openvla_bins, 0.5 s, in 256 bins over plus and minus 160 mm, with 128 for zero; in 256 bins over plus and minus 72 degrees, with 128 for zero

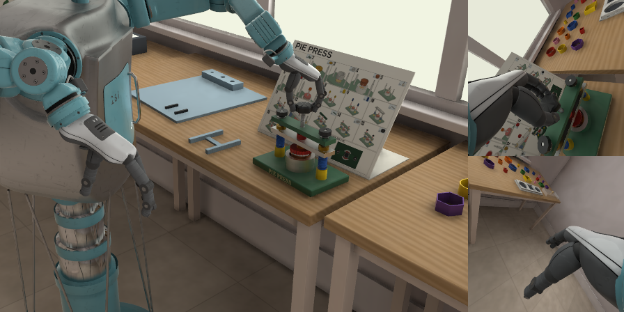R -184 64 887, -2 90 44, 92 19 -34, 96, tips 15 -12 123, 21 106 124, 4 106 125. L 177 -126 1429, 0 89 45, -99 5 -9, 38, tips 16 -20 124, 24 -73 125, 6 -72 125. Base. Camera 710, 1 -90 -44

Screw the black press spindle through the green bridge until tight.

128 128 128 128 128 128 255 128 128 128 128 128 128 128 128 128 127 128 128 127 207 167 61 128 128 128 128 128 128 128 128 128 128 128 128
